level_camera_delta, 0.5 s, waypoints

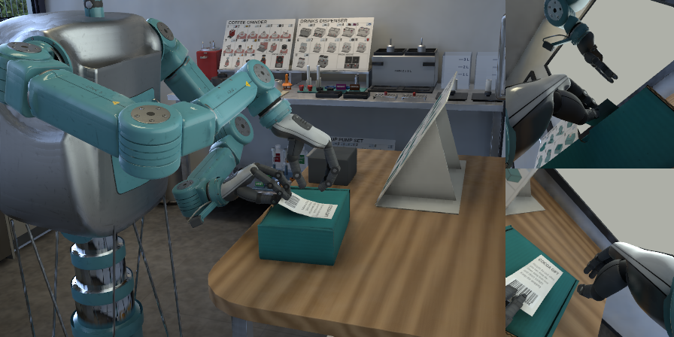R 98 375 1054, 3 100 -1, 96 -3 -28, 25, tips 15 27 124, 21 67 125, 4 66 125. L 45 436 1147, 89 37 -27, -36 93 10, 0, tips 15 -40 124, 22 -51 126, 4 -52 124. Base. Camera 539, -1 31 95, 100 5 0

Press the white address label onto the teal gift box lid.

R499500501500500500501t500500500i499500500m500500500 L497500504500500500500t501491497i499505498m501504498 B500500500
